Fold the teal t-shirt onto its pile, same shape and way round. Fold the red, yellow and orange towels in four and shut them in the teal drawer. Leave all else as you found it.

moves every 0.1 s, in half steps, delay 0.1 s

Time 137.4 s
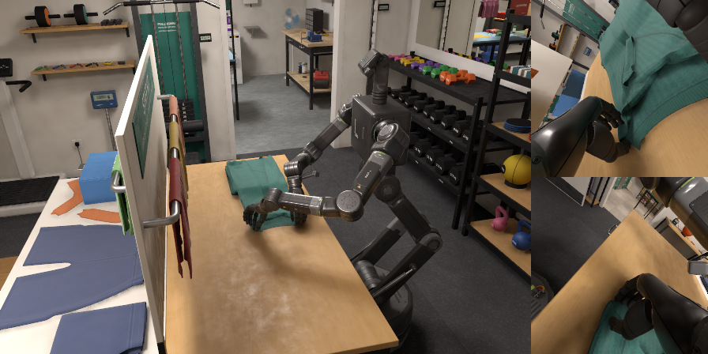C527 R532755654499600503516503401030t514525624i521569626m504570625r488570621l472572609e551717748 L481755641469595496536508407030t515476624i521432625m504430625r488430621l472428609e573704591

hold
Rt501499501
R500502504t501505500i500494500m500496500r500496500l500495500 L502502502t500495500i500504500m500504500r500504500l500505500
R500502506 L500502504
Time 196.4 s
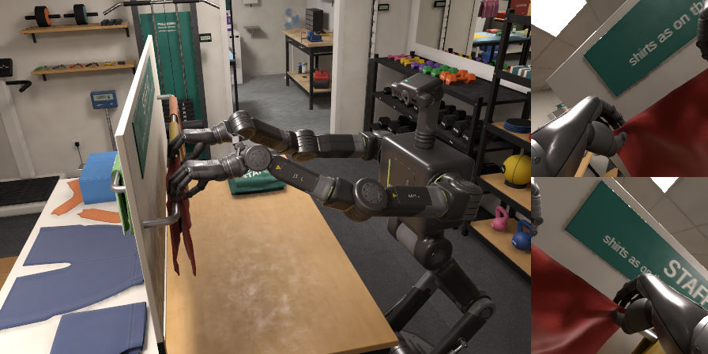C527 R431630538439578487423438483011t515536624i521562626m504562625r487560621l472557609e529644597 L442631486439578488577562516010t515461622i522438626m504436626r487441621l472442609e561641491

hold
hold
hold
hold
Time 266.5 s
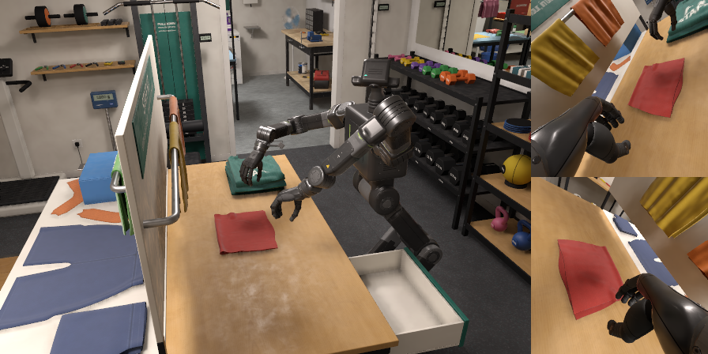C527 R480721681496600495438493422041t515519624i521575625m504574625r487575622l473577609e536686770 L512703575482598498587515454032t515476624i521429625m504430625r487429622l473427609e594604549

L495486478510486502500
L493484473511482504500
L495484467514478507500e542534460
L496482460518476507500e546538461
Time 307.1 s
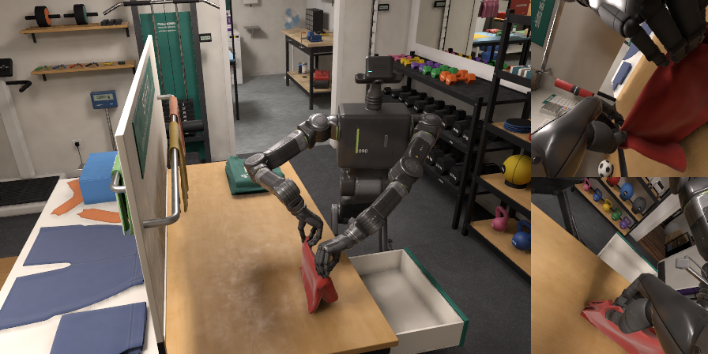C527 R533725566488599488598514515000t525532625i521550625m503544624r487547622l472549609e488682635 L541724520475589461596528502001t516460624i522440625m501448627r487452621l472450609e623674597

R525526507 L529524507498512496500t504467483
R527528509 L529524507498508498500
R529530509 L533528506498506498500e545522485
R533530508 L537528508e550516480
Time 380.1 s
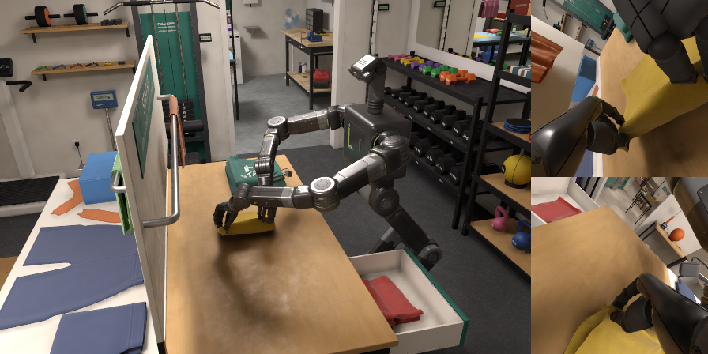C527 R497735623491600499517500402004t515534625i522552626m509553627r487549622l472549609e510672721 L452736613467594490538503407003t515463625i524443625m501447626r487453622l473451610e547678569

R501460515 L500464518
R500456516e498472518 L500458518
R500452516 L500452520
R502448519 L500450518
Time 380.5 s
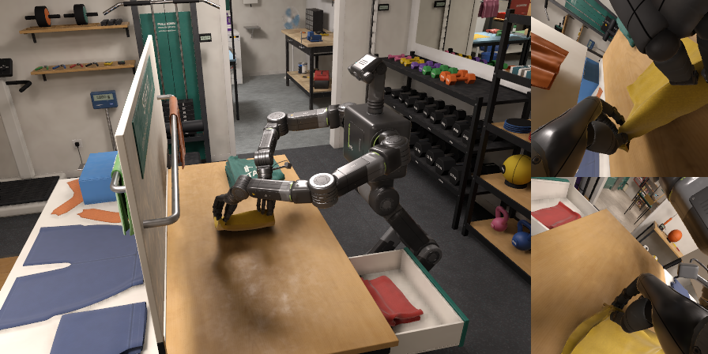C527 R497727626491600499517500401004t515534625i522552626m509553627r487549622l472549609e510668725 L451728616467594490538503407003t515463625i524443625m501447626r487453622l473451610e545675569

R502444519 L502448519e491470504
R502442519 L502446517e489462504
R504442519 L503442513e491464502
R506438520500496500500 L506440510e494472501
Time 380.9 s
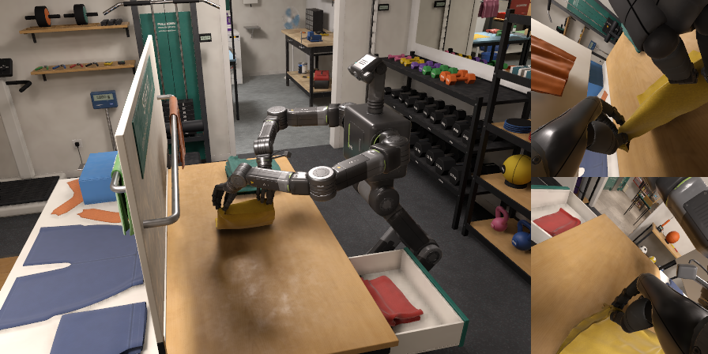C527 R497716630491600499517500401004t515534625i522552626m509553627r487549622l472549609e510662729 L451718620467594490538503407003t515463625i524443625m501447626r487453622l473451610e544668569

R510434521500494500500 L508438508500498500500
R514434521500492500500 L513438507500496500500
R518434520500492500500 L515436505500494500500
R520438521500492500500e505468515 L521438507500494500500
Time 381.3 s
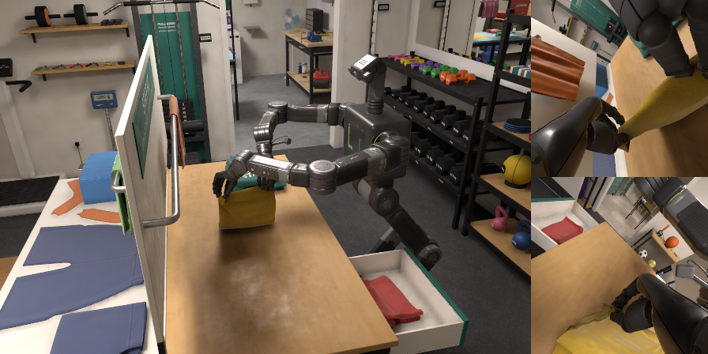C527 R498703634491600498522500402004t515534625i521552626m509553627r487549622l472549609e511656733 L453705622467594489539503408003t515463625i524443625m501448626r487453622l473451610e544661568

R522444521500490500500 L523440505500494500500
R522450521500488500500 L524446503500494500500
R520458519500486498500 L524454503500492500500
R520466519502484498500 L524462501500488500500
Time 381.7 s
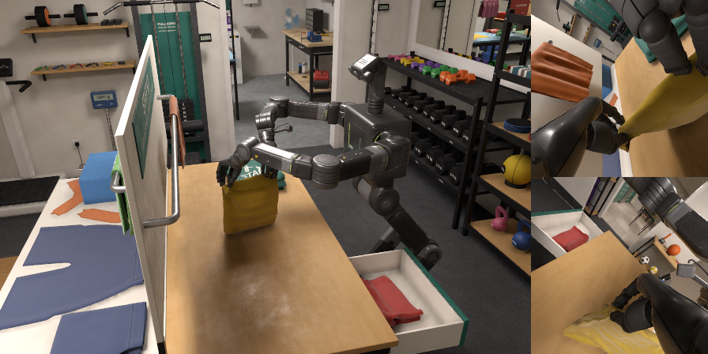C527 R502692638491600497529500404004t515534625i521552626m509553627r487549622l472549609e512651737 L458693623468594488543503410003t515463625i524443625m501448626r487453622l473451610e546655565

R518472518502484500500 L527468498500486500500e512468484
R517476518500484500500 L528472492500484500500
R515478516500486500500 L529474490500486500500
R515482514500488500500 L529480490500488500500
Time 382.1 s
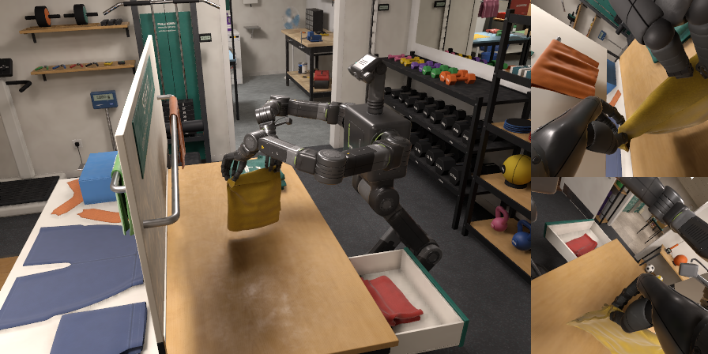C527 R505686642492600496540500408004t516534625i521552626m509553627r487549622l472549609e512650739 L463687622469594485552503415002t515463624i524443625m501447626r487453622l473451610e549648561

R514488511500490500500 L524484491500490500500
R508492508500494500500 L515492495500492500500
L507496497
hold
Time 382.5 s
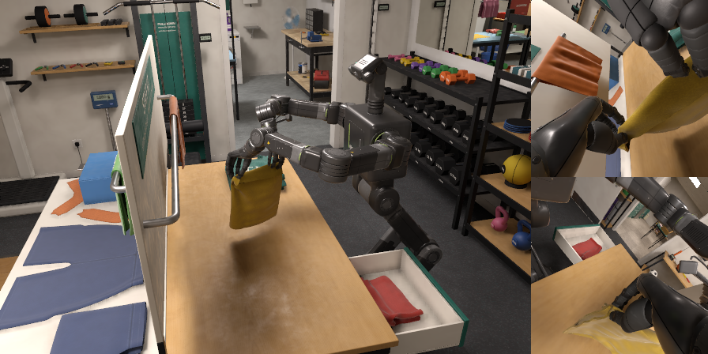C527 R507684644492600496545500411004t516534625i521552626m509553627r487549622l472549609e513650740 L467685621470594483558504418002t515462624i524443625m501447627r487453622l473451610e552646557

hold
hold
hold
L502498500
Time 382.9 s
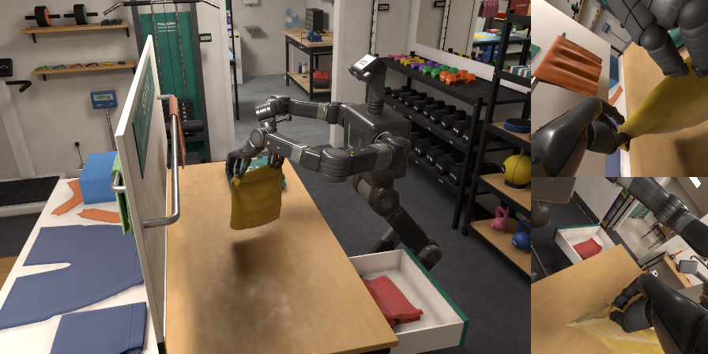C527 R507684644492600496545500411004t516534625i521552626m509553627r487549622l472549609e513650740 L467685621470594483558503418002t515462624i524443625m501447627r487453622l473451610e552646557

hold
hold
hold
hold
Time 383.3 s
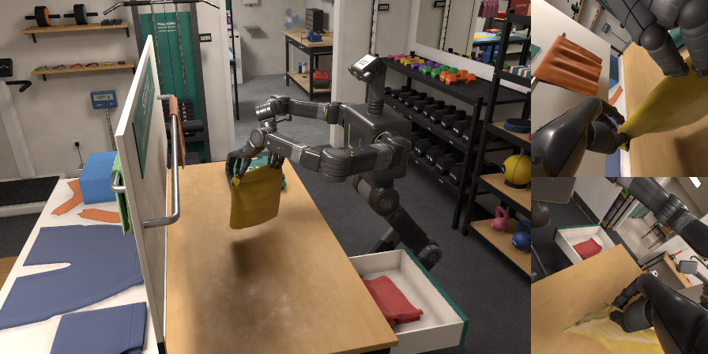C527 R507684644492600496545500411004t516534625i521552626m509553627r487549622l472549609e513650740 L467685621470594483558503418002t515462624i524443625m501447627r487453622l473451610e552646557

hold
hold
hold
hold
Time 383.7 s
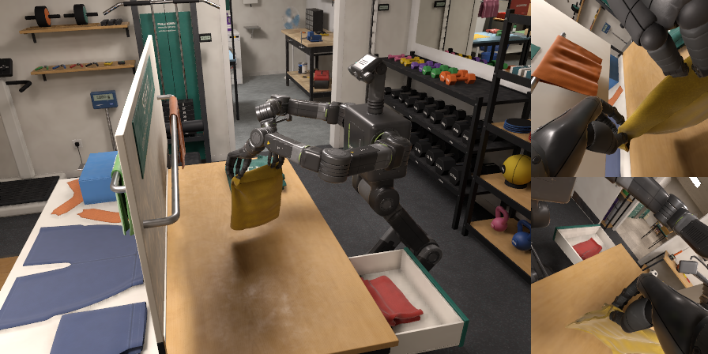C527 R507684644492600496545500411004t516534625i521552626m509553627r487549622l472549609e513650740 L467685621470594483558503418002t515462624i524443625m501447627r487453622l473451610e552646557

hold
hold
hold
hold
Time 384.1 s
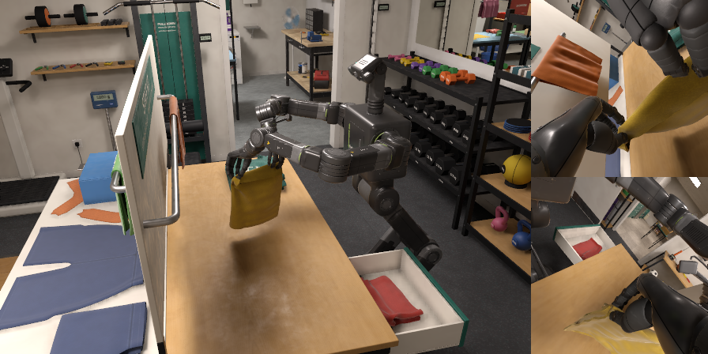C527 R507684644492600496545500411004t516534625i521552626m509553627r487549622l472549609e513650740 L467685621470594483558503418002t515462624i524443625m501447627r487453622l473451610e552646557

hold
hold
hold
hold
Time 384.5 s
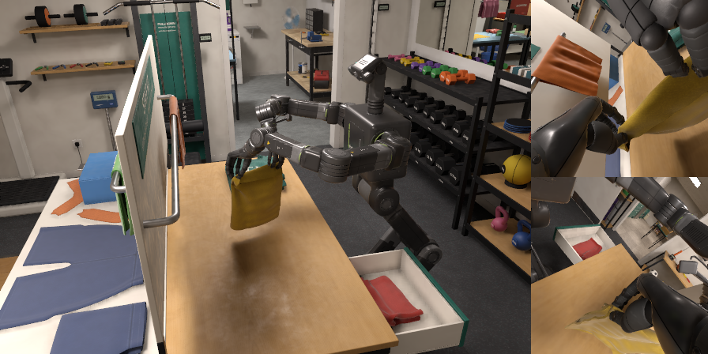C527 R507684644492600496545500411004t516534625i521552626m509553627r487549622l472549609e513650740 L467685621470594483558503418002t515462624i524443625m501447627r487453622l473451610e552646557

hold
hold
hold
hold
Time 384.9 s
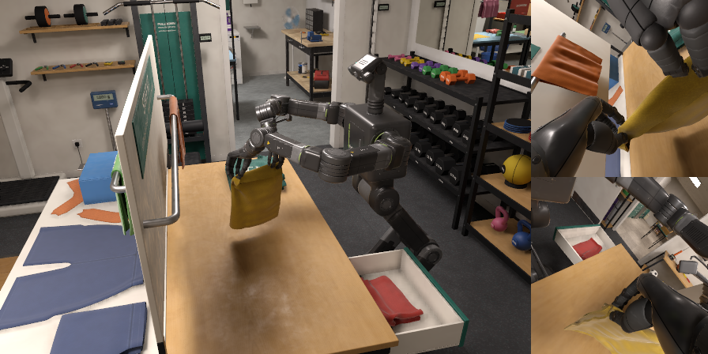C527 R507684644492600496545500411004t516534625i521552626m509553627r487549622l472549609e513650740 L467685621470594483558503418002t515462624i524443625m501447627r487453622l473451610e552646557

hold
B500500502
B500500508
B499499516
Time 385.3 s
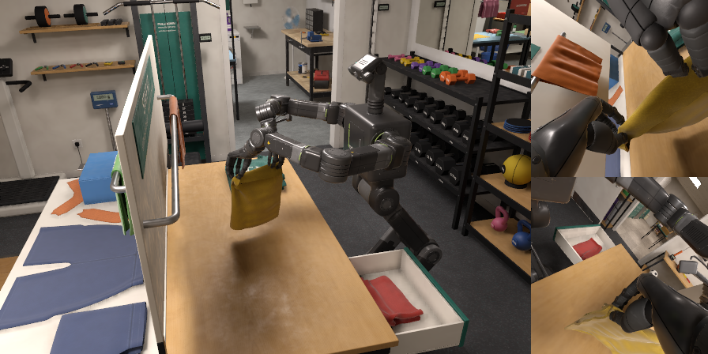C527 R507684643492600496546500411004t516534625i521552626m509553627r487549622l472549609e513650740 L467685620470594483558503419002t515462624i524443625m501447627r487453622l473451610e552646557

B498499524
R504498501 B498499532
B497498540
Li496518492 B497498548
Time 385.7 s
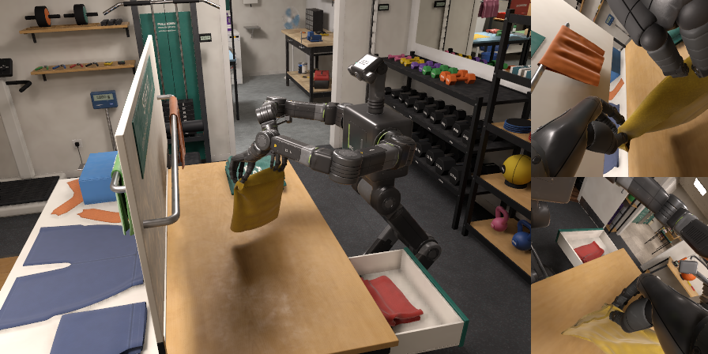C527 R510684636492600495553500415004t517534625i521552626m509553627r487549622l472549609e508650734 L472685609472594480564503424002t514462624i524444625m501447626r487453622l473451610e560646554

Lt505464482 B496498554
B496497560
B496497565
B496497569
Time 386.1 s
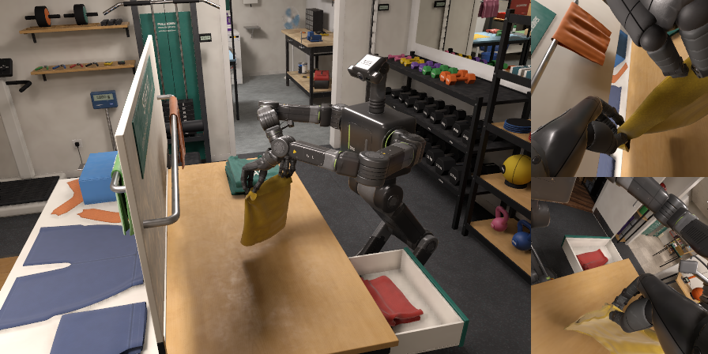C527 R517684621493600494567500425004t517534625i521552626m509553627r487549622l472549609e499650718 L484685588476594476577503436002t513462624i522443625m501447626r487453622l473451610e580646549

B495497574
B495497578
Li498518492 B495497579
B495496580
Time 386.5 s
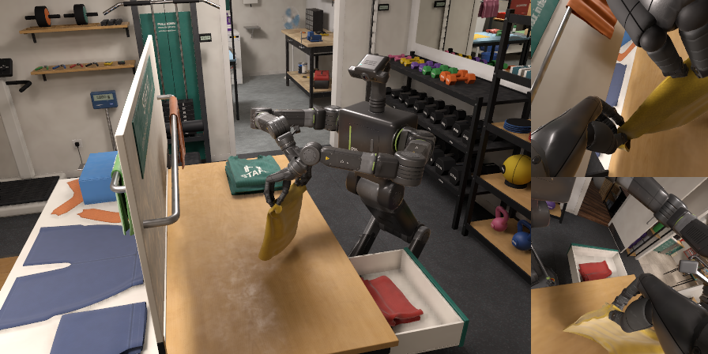C527 R531684603495600492582500443004t518534625i521552626m509552627r487549622l472549609e491650694 L507685564482594471589503455002t513463624i522444625m501447626r487453622l473451610e608646548

B494496581
B494496581
B495496579
Rt501538481 B495497578
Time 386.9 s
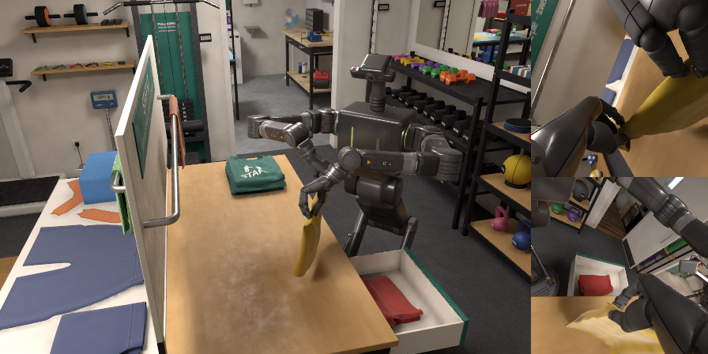C527 R550684589497600491594500465003t519534625i521552626m509552626r487548622l472549609e489650667 L536685545490594467598503479002t512463625i523445625m501447626r487453622l473451610e638646554

B495497575
B496497573
B496497568
B496497563
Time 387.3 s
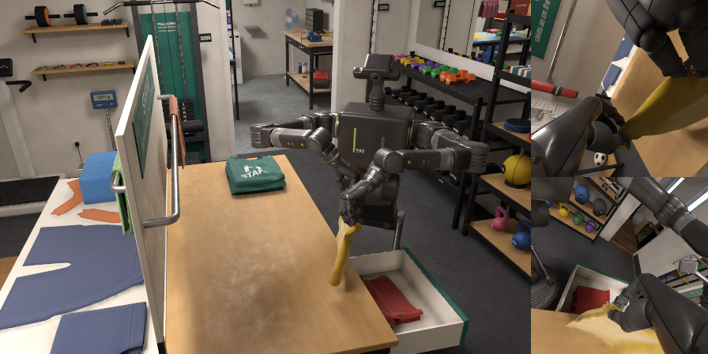C527 R570684579499600491599500487003t520534625i521552626m508552626r487548622l472549609e493650641 L567685533497594466600503501002t512463624i523445625m501447626r487453622l473451610e664646566

B496497558
B496498551
B497498545
B498498538
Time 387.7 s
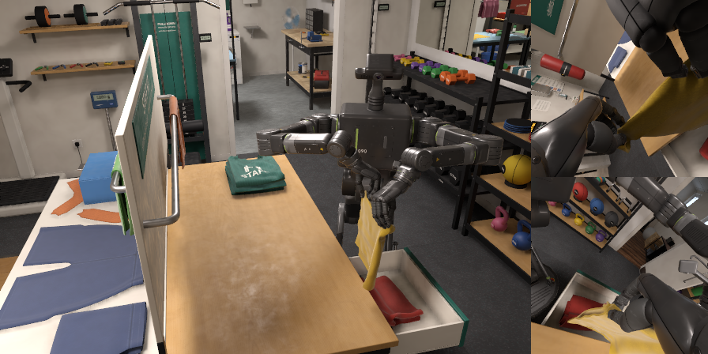C527 R586684576500600491600500504003t521535625i521552626m508551626r487548622l472549609e500650623 L591685530503594466598503518001t511463624i523446625m501447626r487453622l473451610e682646580

B498499530
B498500522
B499500514
hold
